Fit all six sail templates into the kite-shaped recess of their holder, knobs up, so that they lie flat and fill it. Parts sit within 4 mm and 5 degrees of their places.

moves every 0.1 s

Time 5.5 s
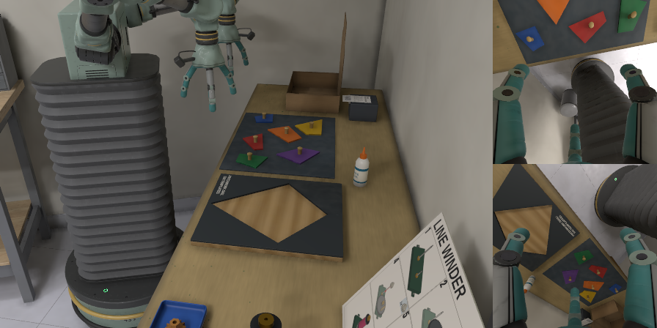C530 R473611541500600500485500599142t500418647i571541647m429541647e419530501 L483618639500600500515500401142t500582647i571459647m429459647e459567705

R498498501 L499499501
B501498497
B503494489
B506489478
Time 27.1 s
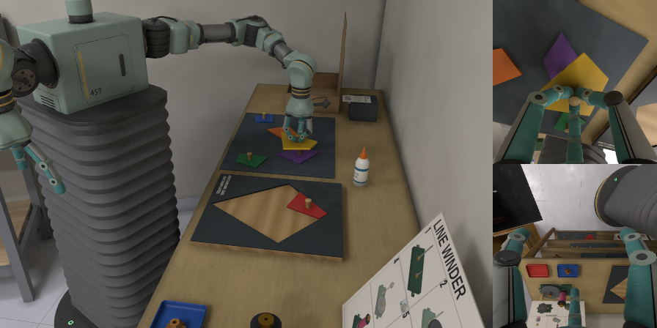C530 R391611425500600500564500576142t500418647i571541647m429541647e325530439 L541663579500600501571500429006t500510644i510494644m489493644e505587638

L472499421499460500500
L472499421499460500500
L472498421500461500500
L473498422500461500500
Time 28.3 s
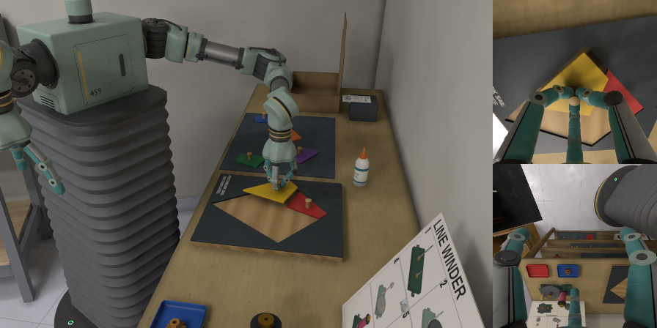C530 R391611425500600500564500576142t500418647i571541647m429541647e325530439 L521671521500600500598500521006t500510644i510494644m489493644e516604591

hold
hold
L499499501500499500500
hold
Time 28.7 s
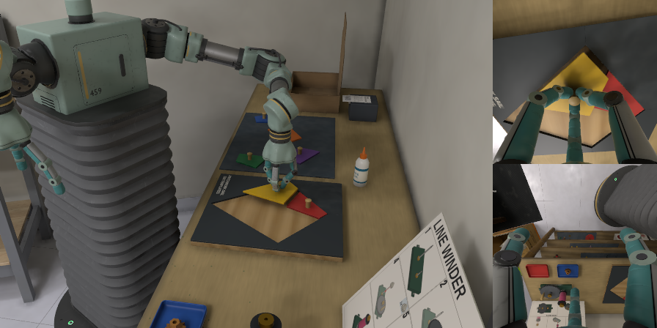C530 R391611425500600500564500576142t500418647i571541647m429541647e325530439 L521672521500600500598500522006t500510644i509494644m489493644e516604591

hold
L500501501
L501503502
L501504502
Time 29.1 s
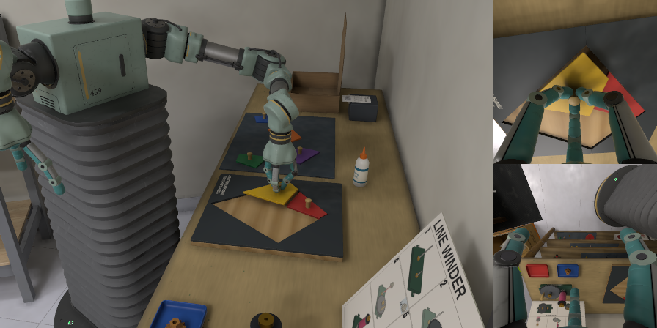C530 R391611425500600500564500576142t500418647i571541647m429541647e325530439 L521673521500600500598500522006t500510644i509494644m489493644e516604591

L500504502
L500504501
L500504501
L502503503
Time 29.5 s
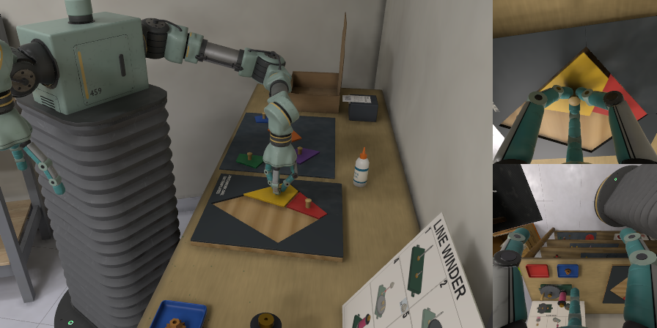C530 R391611425500600500564500576142t500418647i571541647m429541647e325530439 L521675521500600500598500522006t500510644i509494644m489493644e515605591

L504502505
L504501505
hold
L500500502
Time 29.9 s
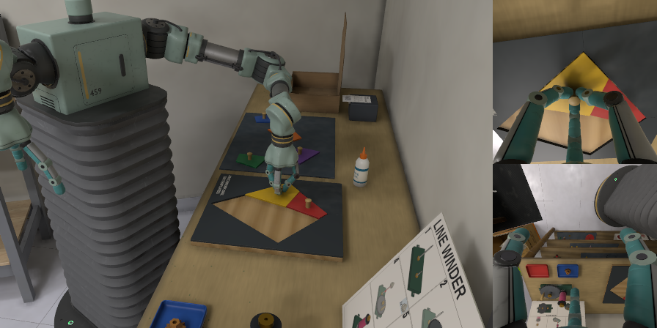C530 R391611425500600500564500576142t500418647i571541647m429541647e325530439 L523676522500600500598500522006t500510644i509494644m489493644e515606592

hold
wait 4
L500499503
hold
hold
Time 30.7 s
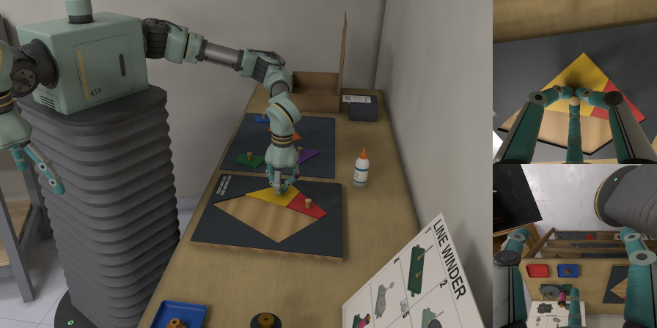C530 R391611425500600500564500576142t500418647i571541647m429541647e325530439 L523676523500600500598500522006t500510644i509494644m489493644e515606592

hold
L499500502t500485492i480511487m521512486
Lt500499500i499500500m501500500
Lt500501500i501499500m499499500
L499499502t500502500i502499500m498499500
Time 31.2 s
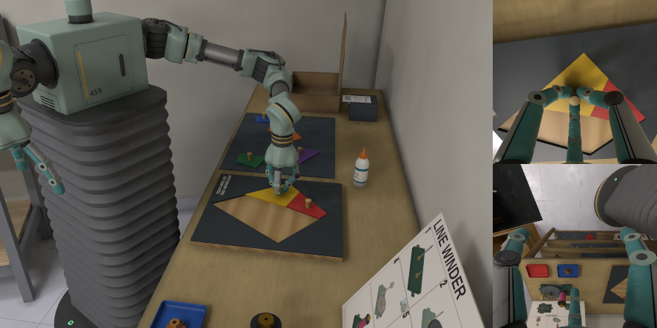C530 R391611425500600500564500576142t500418647i571541647m429541647e325530439 L523676523500600500598500522011t500512645i511493645m487492645e515606592

Lt500503499i503499499m498499499
L500499501
hold
hold
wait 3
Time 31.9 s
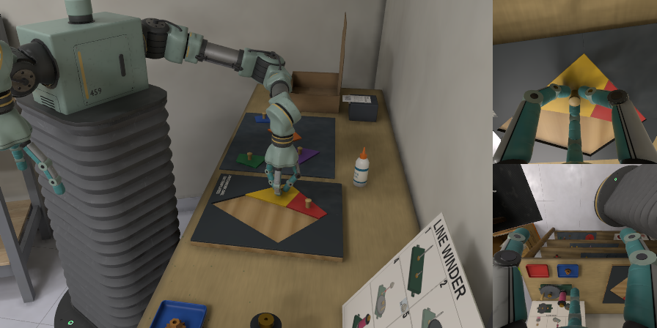C530 R391611425500600500564500576142t500418647i571541647m429541647e325530439 L523676523500600500598500522016t500515644i514492644m485491645e515606592

L499488501t500509501i508495501m493496501
L500478502t500511502i509495502m492495502
L502469508t500510502
L505468517i505498501m496498501
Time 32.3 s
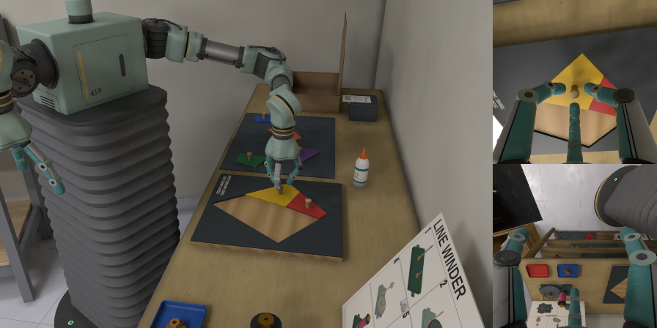C530 R391611425500600500564500576142t500418647i571541647m429541647e325530439 L523669524500600500598500522034t500525646i521487646m478487646e516603593

L509474533t500503501i503499501
L514482548
L519491562t500501500m499500500
L523495570
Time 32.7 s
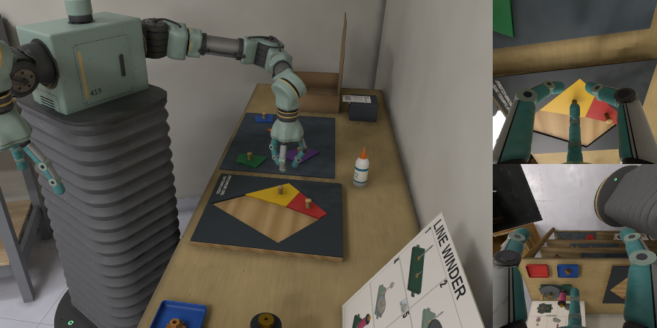C530 R391611425500600500564500576142t500418647i571541647m429541647e325530439 L528664540500600500598500522038t500527647i524487647m477487646e516597607

L524498575
L524499577
L523503577
L523506576
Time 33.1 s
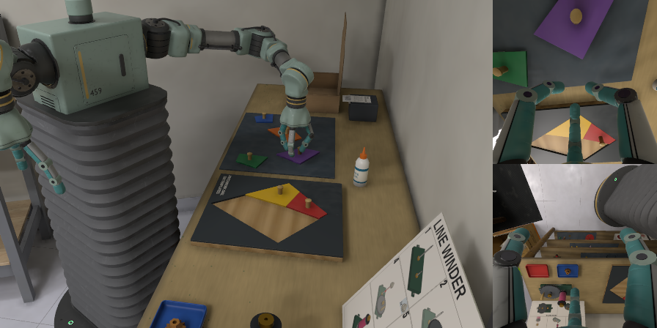C530 R391611425500600500564500576142t500418647i571541647m429541647e325530439 L537664566500600500598500522038t500527647i524487647m476487646e510594628

L522511570
L519514563
L515514548
L510511534
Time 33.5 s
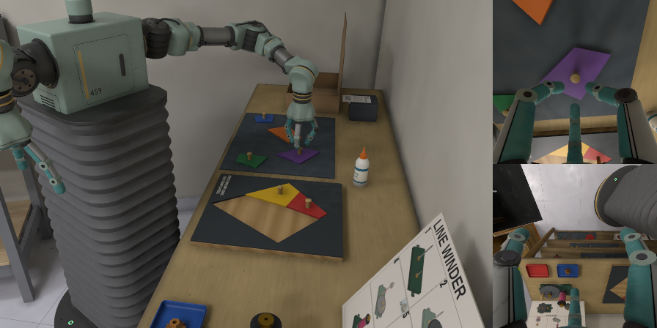C530 R391611425500600500564500576142t500418647i571541647m429541647e325530439 L544669587499600500598501522038t500527647i524487647m476487646e503591640

L505506518
hold
hold
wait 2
L499498501
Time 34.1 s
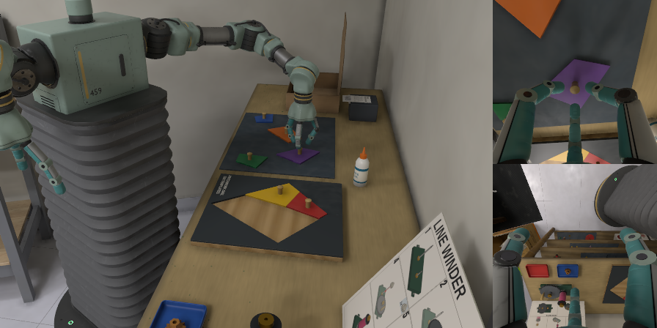C530 R391611425500600500564500576142t500418647i571541647m429541647e325530439 L545670590500600500598500522038t500527647i524487647m476487646e502591642

L499503500t500492500i492504500m507504500
L498510499t500488500i489506500m510506500
L498517499t500488500i489506500m510506500
L498518499t500497499i495503498m504502498
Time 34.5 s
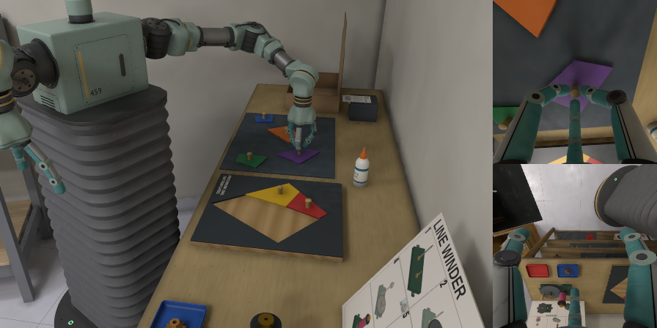C530 R391611425500600500564500576142t500418647i571541647m429541647e325530439 L545674590500600500598500522016t500516647i514492647m485492647e502592641

L499514500t500486493i482511489m518510490
L499508500t500496498i494503497m505503498
Lt500483492i480511488m519511489
Lt500474484i470517476m530517476
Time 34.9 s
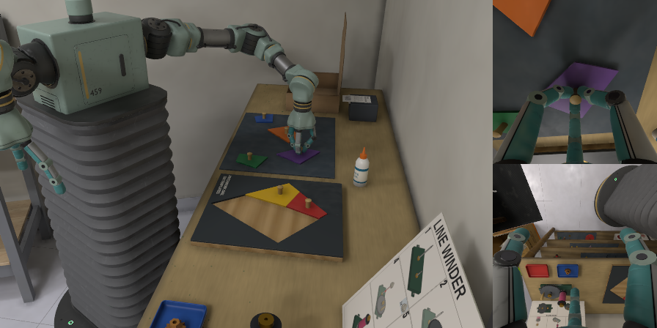C530 R391611425500600500564500576142t500418647i571541647m429541647e325530439 L545678589500600500598500522008t500513645i510495644m489494645e503594641

Lt500469478i465520467m535521467
hold
Li466519468
hold
hold
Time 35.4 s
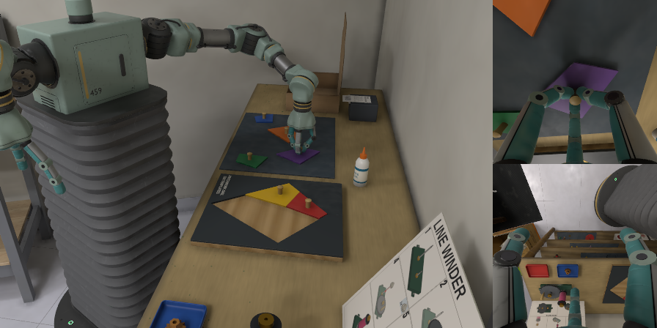C530 R391611425500600500564500576142t500418647i571541647m429541647e325530439 L545678589500600500598500522006t500511645i509495644m489494644e503594641

hold
L499498500
L499497499
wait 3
L499487501
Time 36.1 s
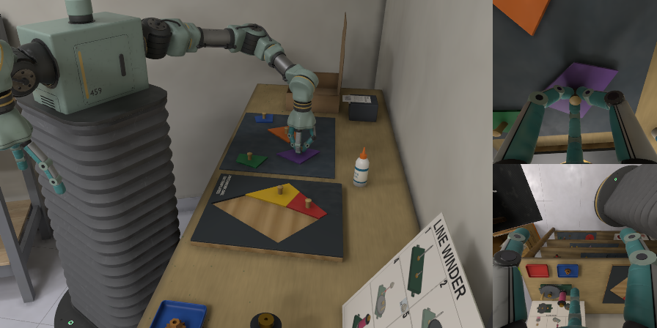C530 R391611425500600500564500576142t500418647i571541647m429541647e325530439 L545677589500600500598500522006t500511645i509495644m489494644e503594640

L498476500
L495465495
L490464486e501488501
L482470473e506491493
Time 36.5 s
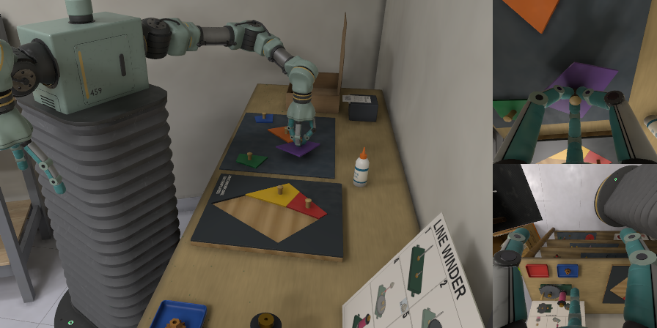C530 R391611425500600500564500576142t500418647i571541647m429541647e325530439 L543668587500600500598500522006t500511645i509495644m489494644e502591642

L474480460i467519469m534522467
L466489448
L461495440500501500500
L459497436
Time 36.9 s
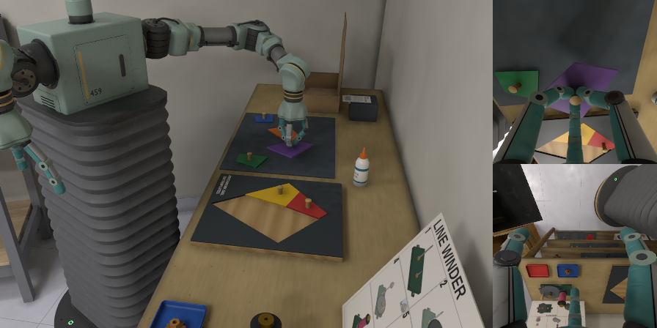C530 R391611425500600500564500576142t500418647i571541647m429541647e325530439 L533663572500600500598500522006t500511645i509495644m489494644e506591635

L457498435
L457499435500501500500
L457499435
L457499434
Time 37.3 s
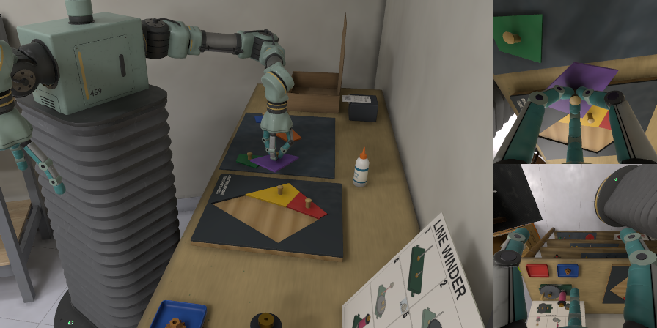C530 R391611425500600500564500576142t500418647i571541647m429541647e325530439 L519663549500600500598500521006t500511645i509495644m489494644e513596619

L457498434
L457498435499501500500
L458499436
L461503441
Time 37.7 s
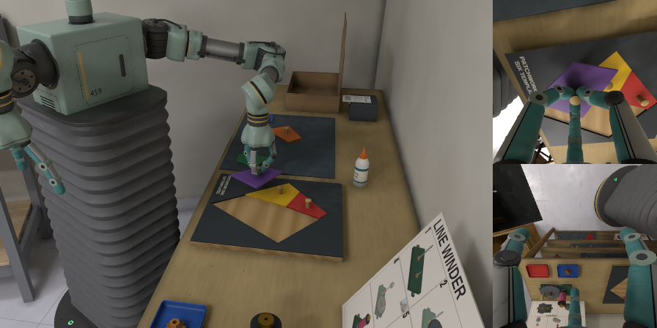C530 R391611425500600500564500576142t500418647i571541647m429541647e325530439 L505663526500600500598500520006t500511645i509495644m489494644e516601596

L465508448
L473514460
L481519473
L490519486
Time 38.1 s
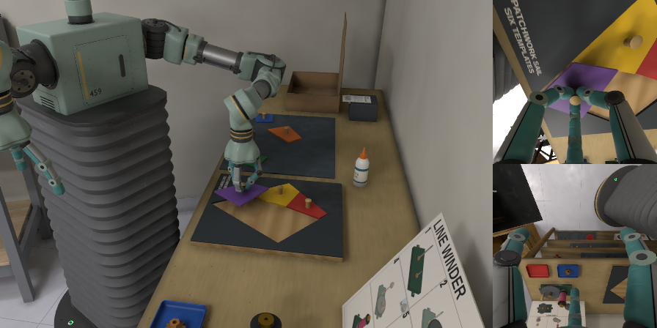C530 R391611425500600500564500576142t500418647i571541647m429541647e325530439 L494667511500600500598500520006t500511645i509495644m489494644e515605578

L496515495499501500500i468519470m534523466
L499509500
hold
hold
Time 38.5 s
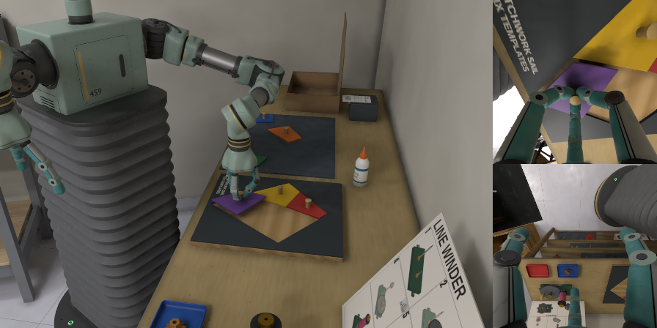C530 R391611425500600500564500577142t500418647i571541647m429541647e325530439 L493672509500600500598500519006t500511645i509495644m489494644e513608577

L500498501500500500500
L500498501
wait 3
L500499502
hold
hold
L500501503500501500500
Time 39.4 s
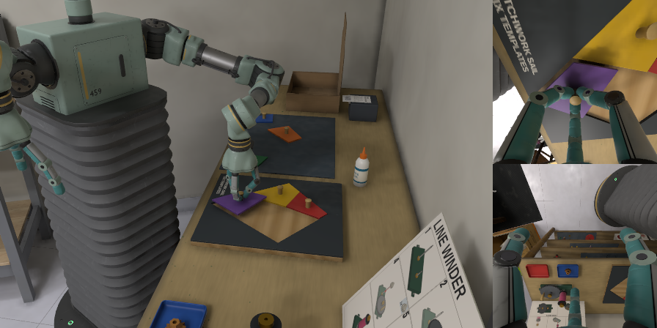C530 R391611425500600500564500576142t500418647i571541647m429541647e325530439 L493672509500600500598500519006t500512645i509495644m489494644e513608577

L500503503500502500500
L500504503
L500504502t499470478i468519471
L500504502
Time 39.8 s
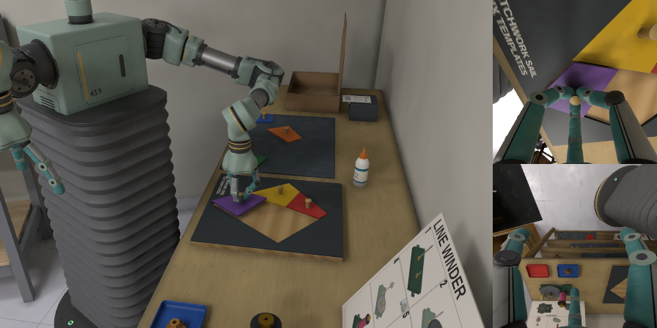C530 R391611425500600500564500576142t500418647i571541647m429541647e325530439 L494674510500600500598500517006t500511645i509495644m489494644e513609577

L499504502
L497503502
L496502503500499500500
L496502503
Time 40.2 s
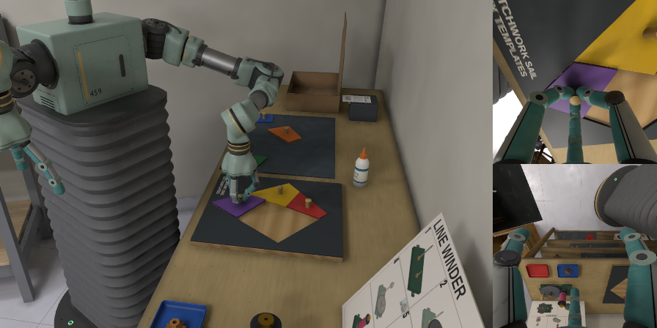C530 R391611425500600500564500576142t500418647i571541647m429541647e325530439 L493675510500600500598500518006t500511645i509495644m489494644e513610577

hold
hold
Lt499470477i469519472
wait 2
L500500502t500483490i483511488m520514485
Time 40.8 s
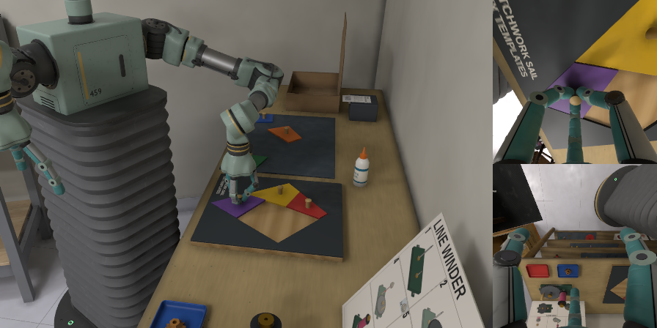C530 R391611425500600500564500576142t500418647i571541647m429541647e325530439 L492675510500600500598500518006t500511644i509495644m489494644e513610577

Lt500500501i499500500m501500500
Lt500502500i501499500m499499500
Lt500502500i502499500m498499500
L499499501t500503499i502499499m498499499
